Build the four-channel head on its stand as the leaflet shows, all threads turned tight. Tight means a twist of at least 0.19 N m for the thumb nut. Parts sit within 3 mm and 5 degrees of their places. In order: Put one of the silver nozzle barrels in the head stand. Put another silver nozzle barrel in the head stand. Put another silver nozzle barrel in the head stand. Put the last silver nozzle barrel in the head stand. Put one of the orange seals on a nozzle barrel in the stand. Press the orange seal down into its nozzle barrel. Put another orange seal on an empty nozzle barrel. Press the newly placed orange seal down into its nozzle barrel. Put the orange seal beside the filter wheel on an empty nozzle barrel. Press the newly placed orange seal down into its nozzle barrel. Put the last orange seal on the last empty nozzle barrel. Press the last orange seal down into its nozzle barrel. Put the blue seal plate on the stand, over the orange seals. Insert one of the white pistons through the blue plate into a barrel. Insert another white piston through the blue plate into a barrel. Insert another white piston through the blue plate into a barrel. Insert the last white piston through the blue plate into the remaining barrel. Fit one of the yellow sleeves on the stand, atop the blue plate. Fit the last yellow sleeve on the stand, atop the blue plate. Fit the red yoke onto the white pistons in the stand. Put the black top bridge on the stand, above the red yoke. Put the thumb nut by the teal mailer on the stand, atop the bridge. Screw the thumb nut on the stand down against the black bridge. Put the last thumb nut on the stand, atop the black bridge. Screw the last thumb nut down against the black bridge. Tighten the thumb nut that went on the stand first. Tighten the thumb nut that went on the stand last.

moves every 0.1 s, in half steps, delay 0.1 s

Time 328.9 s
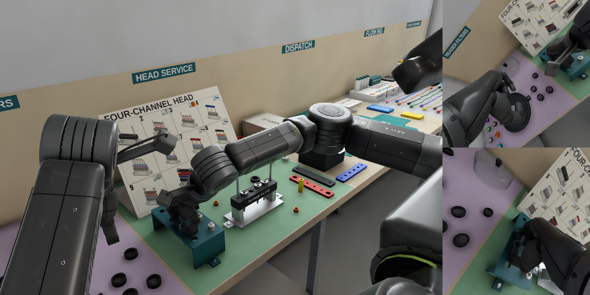C524 R474617398500600500433500574006t518531606i518562608m506544570r490540562l479539556e560566422 L451581356500600500550500413017t517476607i517431608m506456574r490460566l479461560e471568265

Rm500500497l500500498
R502494501m500500497r500501497l500501498 L501496498
R502478501 L493496493
R503454500m500500497r500501498l500501498 L483498483
R504424501 L469498471
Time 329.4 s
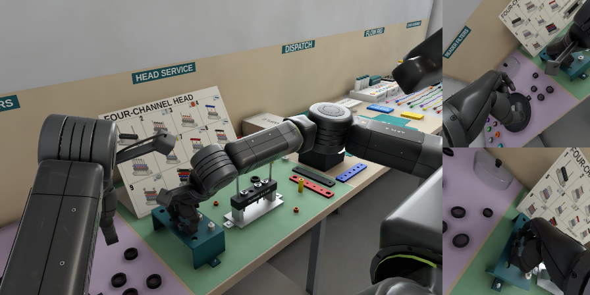C524 R474616399500600500433500574006t518532606i518562608m507544565r490541558l479540553e560566422 L450581355500600500550500413017t517476607i517431608m506456574r490460566l479461560e471568265

R508402499 L462498463
R522394493t501504498m500501499r499501499l500501499e512442494 L465496466
R543404491500498500500t500503499i501493497e528424505 L477498477
R577430503500494500500t500504498r500501499e550432533 L489496487
R601456520500492500500r500502499e569450559 L498498496
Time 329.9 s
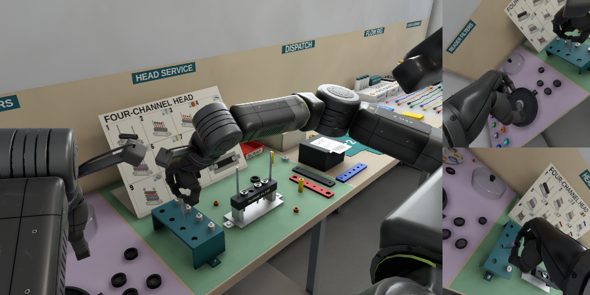C524 R478595397500600500433500574006t518532606i518561608m507545563r490542557l478541551e563553422 L442581348500600500550500413017t517476607i517431608m506456574r490460566l479461560e473570262

R610474539500492500500e584470575
R607484554498494499500i502492496e589486575
R600488566498494499500e594494571
R593494576500492497500
R584498586501492498500
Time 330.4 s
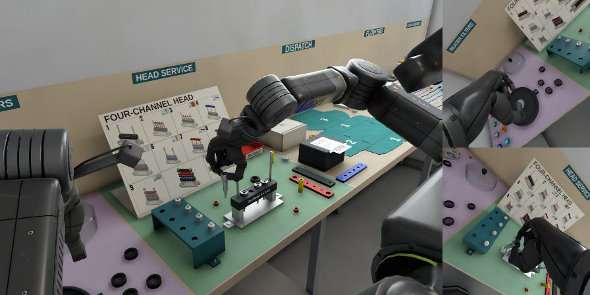C524 R502588407499600500428500570007t518532606i518561608m507545563r490543556l478542551e584546439 L442581348500600500550500413017t517476607i517431608m506456574r490460566l479461560e473570261

R572506593500492500500
R549526594500494500500t499502499i500494497
R525544582498494499500t500500499i500496498m500500501r500499501l501500501
R507546552501496498500t499501499i500495498m500500502r500499502
R501538523t500502499
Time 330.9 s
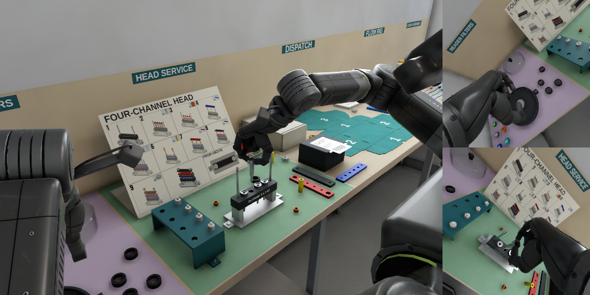C524 R517592429500600500424500565007t518531606i518561608m507545563r490543556l478542551e605553452 L442581348500600500550500413017t517476607i517431608m506456574r490460566l479461560e473570261

R501524506i501495497
R503516500500500500500e502502501
R503510500r500500499
R503508500
R503506500i501496498
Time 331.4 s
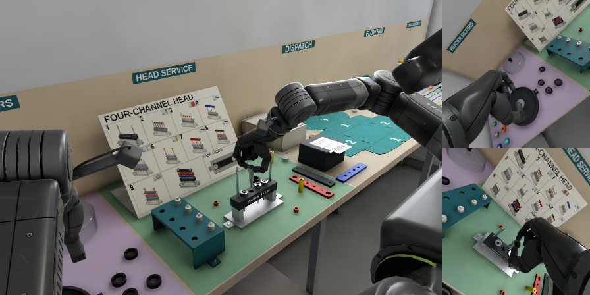C524 R516599432500600500423500564007t518531607i518561608m506545565r490542557l479542552e606557453 L441581348500600500550500413017t517476607i517431608m506456574r490460566l479461560e473570261

R503502500t500501499m500500501r500500501l500499501
Rt499501499
Rm500499502r500499502l500499502
hold
hold
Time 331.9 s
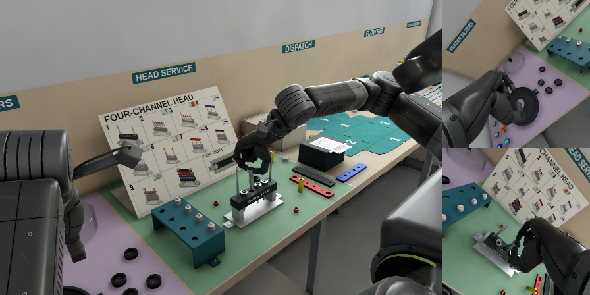C524 R516600432500600500424500564007t518531607i518561608m506544566r490542558l478541553e606557453 L441581348500600500550500413017t517476607i517431608m506456574r490460566l479461560e473570261

hold
R504506501502500501500
R504518501503500502500
R503530502503500502500
R503534502
